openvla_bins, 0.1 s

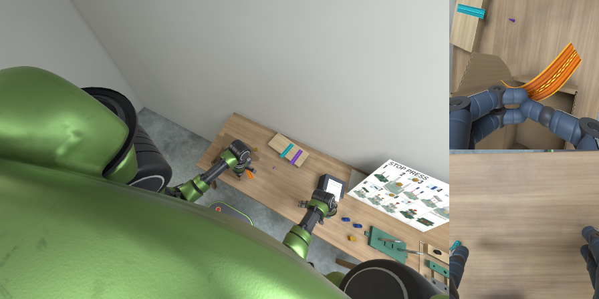R 515 352 868, 2 44 90, -90 -39 21, 126, tips 0 -75 145, 12 74 147, -12 74 147. L 123 93 854, 39 11 91, -42 91 7, 0, tips 0 4 130, 12 -5 131, -12 -4 131. Base. Camera 981, 0 -44 -90

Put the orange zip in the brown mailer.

128 128 128 128 128 128 255 128 128 128 128 128 128 128 128 128 117 121 134 119 120 108 1 128 128 128 128 128 128 128 128 128 128 128 128
